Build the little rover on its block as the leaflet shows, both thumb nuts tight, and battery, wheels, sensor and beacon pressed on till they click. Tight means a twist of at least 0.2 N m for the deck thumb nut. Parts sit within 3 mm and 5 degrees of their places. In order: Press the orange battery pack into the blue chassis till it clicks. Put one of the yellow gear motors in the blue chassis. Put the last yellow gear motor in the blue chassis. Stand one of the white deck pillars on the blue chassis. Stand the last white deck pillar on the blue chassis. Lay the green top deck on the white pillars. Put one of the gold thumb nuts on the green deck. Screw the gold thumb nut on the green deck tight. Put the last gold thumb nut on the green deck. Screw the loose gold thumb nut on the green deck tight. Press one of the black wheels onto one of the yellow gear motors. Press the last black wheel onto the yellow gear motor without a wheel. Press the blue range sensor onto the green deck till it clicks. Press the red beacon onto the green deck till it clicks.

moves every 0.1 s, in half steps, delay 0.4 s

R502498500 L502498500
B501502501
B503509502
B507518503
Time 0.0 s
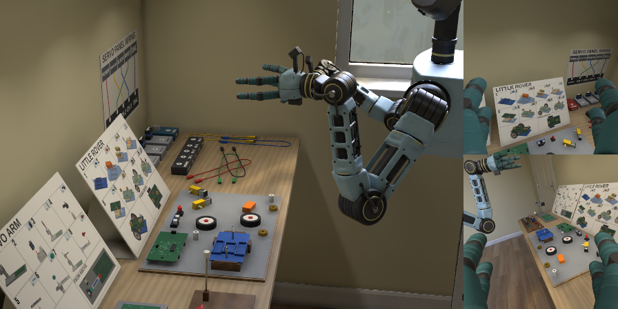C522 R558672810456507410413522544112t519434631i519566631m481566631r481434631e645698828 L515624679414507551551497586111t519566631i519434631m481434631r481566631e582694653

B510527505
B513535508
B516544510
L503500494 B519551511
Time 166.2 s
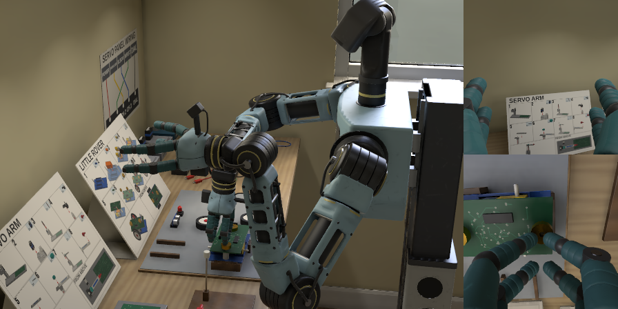C522 R493721659492600500502500400005t519489631i519511631m481510631r481490631e527660730 L460624569407507537537497593111t519566631i519434631m481434631r481566631e529694553

R522498489500342500500
R523498494498342501500
R526498499498342501500
R525500504498342501500e496486498
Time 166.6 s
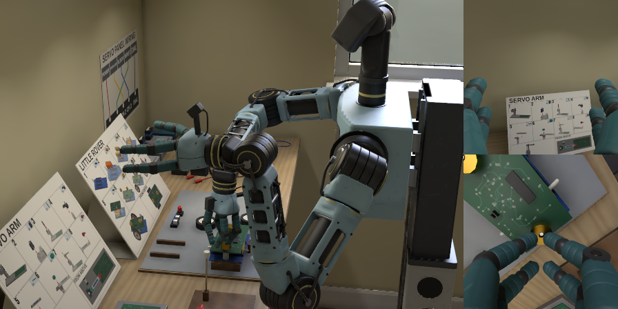C522 R495722656495600493578500438005t519489631i519511631m481510631r481490631e526657730 L460624569407507537537497593111t519566631i519434631m481434631r481566631e529694553

R524502510500342500500
R521506512500350500500
R514510510500392500500
R509512506500448500500
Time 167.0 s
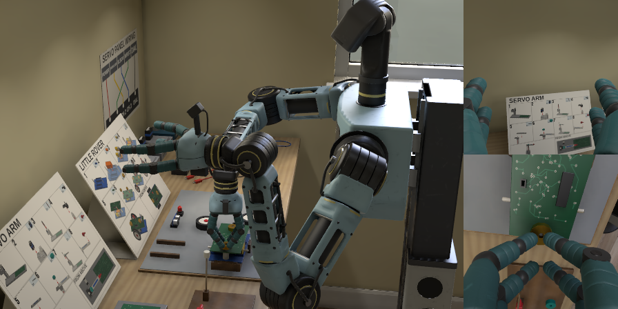C522 R498721655501600491598500521005t519489631i519511631m481510631r481490631e526656730 L460624569407507537537497593111t519566631i519434631m481434631r481566631e529694553

R500512497500526500500
R493510493499590498500
R487510492499634498500e503512500
R482510495499652498500i500497499
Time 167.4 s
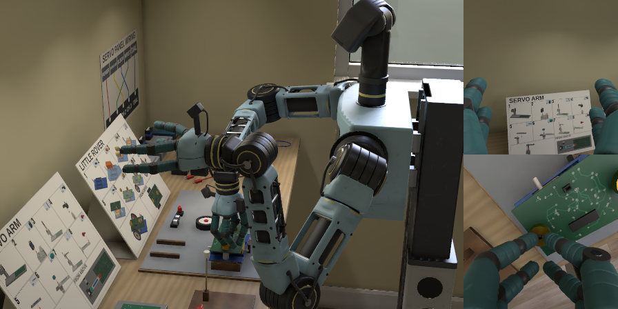C522 R501722656506600494564501577004t519490631i519511631m481510631r481490631e525655730 L460624569407507537537497593111t519566631i519434631m481434631r481566631e529694553

R480510499499658498500
R480510502499660498500i500496499
R479510508499662498500
R481510511497662500500i500495498
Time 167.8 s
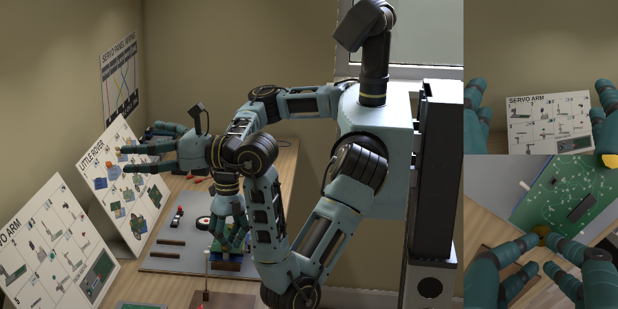C522 R499722655502600492592501540005t519491630i519512632m481510631r481490631e526656730 L460624569407507537537497593111t519566631i519434631m481434631r481566631e529694553

R483510517497662500500t500498502e505514504
R488510521498662501500t500497502i500494498e505514504
R492510523498662501500
R496510525498660501500i500493497
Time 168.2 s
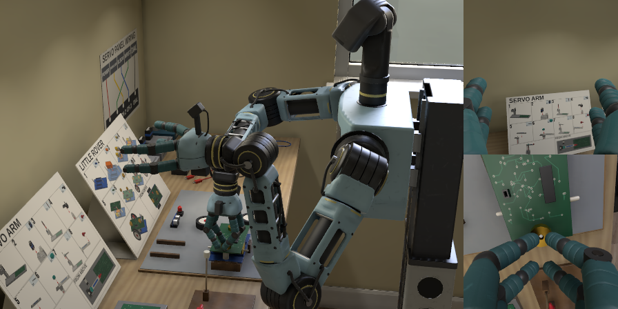C522 R495722655496600493589500455005t518491630i519513632m481510631r481490631e526658730 L460624569407507537537497593111t519566631i519434631m481434631r481566631e530694553

R501510526498660501500t500496502i500492497
R506510525498660501500
R510510525501662502500i500491497
R513510522501662502500t499495502e509528499
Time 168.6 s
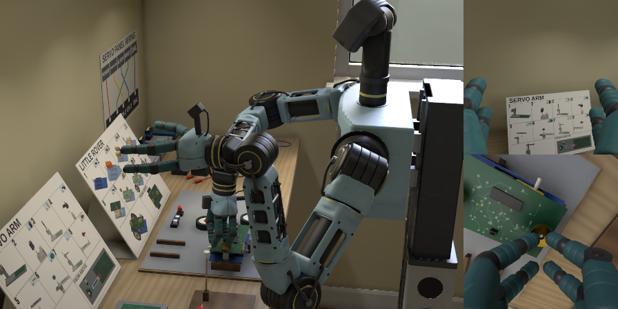C522 R493722658492600499521500402005t519491630i519513632m481510631r481490631e526660730 L460624569407507537537497593111t519566631i519434631m481434631r481566631e529694553

R518510519501662502500e509528496
R520510515501662502500i500490496e510530498
R525510512503660500500e511534495
R526510506503660500500e513538494
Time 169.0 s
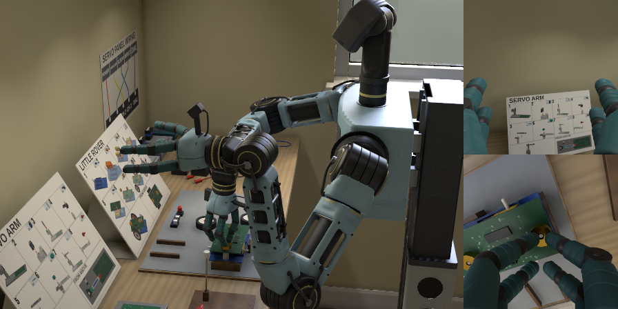C522 R494722662494600505438500422005t519491631i519512632m481510631r481490631e528664730 L460624569407507537537497593111t519566631i519434631m481434631r481566631e529694553

R527510500503660500500t500496502e513538491
R525510494504662499500i500490496
R523510491504662499500
R520510486503660498500
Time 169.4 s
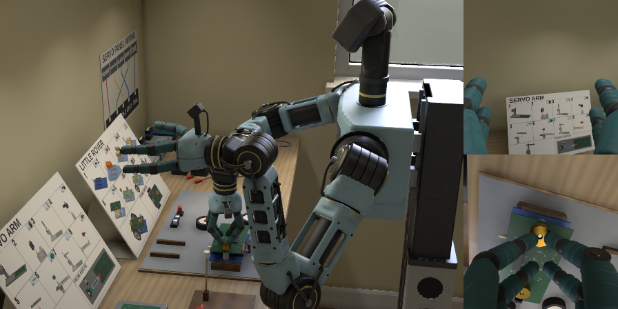C522 R498722663501600507400501510005t518490631i519511632m481510631r481490631e529669729 L460624569407507537537497593111t519566631i519434631m481434631r481566631e529694553

R515510482503660498500i500490495
R509510481503652498500i500499499e517538483
R502510486503612498500t500497502i500505502
R503510493502564499500i500506503
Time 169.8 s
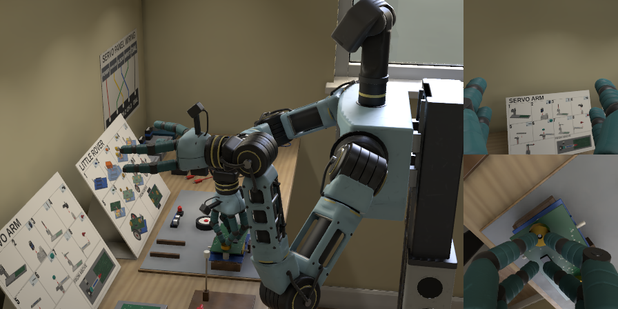C522 R501722661507600503445501584001t519490631i519507630m481510631r481490631e532676728 L460624569407507537537497593111t519566631i519434631m481434631r481566631e529694553

hold
R502510503502510499500i500503501
hold
hold
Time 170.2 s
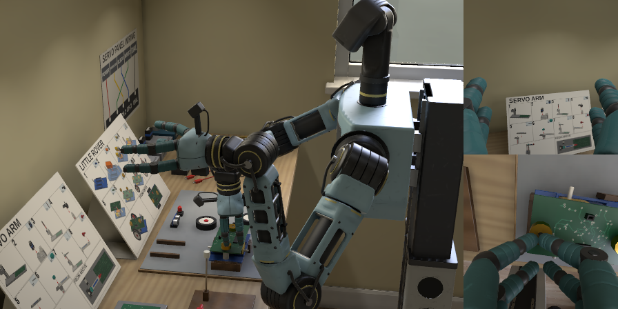C522 R502722659508600498506501600000t518490631i519506629m481510631r481490631e534680726 L460624569407507537537497593111t519566631i519434631m481434631r481566631e529694553

hold
R501500512502454499500
R498492518502404499500t501497502
R497492524502362499500
R493496522502348499500e479458512
